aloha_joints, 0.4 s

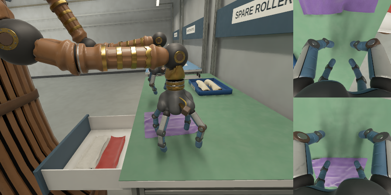R joints 1 26 -20 62 6 -86 -127, 715 -132 856, 1 -4 -100, -81 59 -4, 144, tips 0 -83 179, 81 0 179, 0 81 179, -81 0 179. L joints 21 19 -26 81 5 -98 57, 668 278 910, -1 5 -100, -61 -79 -3, 77, tips 0 48 179, 48 0 179, 0 -48 179, -48 0 179. Torso joints 615. Base. Camera 660 -610 1186, -9 93 -34, 100 7 -7
[0.372, 0.323, -0.450, 1.414, 0.089, -1.715, 0.989, 0.39, 0.000, 0.048, 0.179, 0.048, 0.000, 0.179, 0.000, -0.048, 0.179, -0.048, 0.000, 0.179, 0.021, 0.457, -0.354, 1.075, 0.108, -1.504, -2.216, 0.74, 0.000, -0.083, 0.179, 0.081, 0.000, 0.179, 0.000, 0.081, 0.179, -0.081, 0.000, 0.179, 0.615, 0.000, 0.000, 0.000]

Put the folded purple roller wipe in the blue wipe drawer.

[0.336, 0.317, -0.456, 1.410, 0.090, -1.707, 1.033, 0.39, 0.000, 0.048, 0.179, 0.047, 0.000, 0.179, 0.000, -0.048, 0.179, -0.048, 0.000, 0.179, 0.017, 0.456, -0.358, 1.076, 0.101, -1.508, -2.208, 0.67, 0.000, -0.077, 0.179, 0.073, 0.000, 0.179, 0.000, 0.073, 0.179, -0.073, 0.000, 0.179, 0.615, 0.000, 0.000, 0.000]
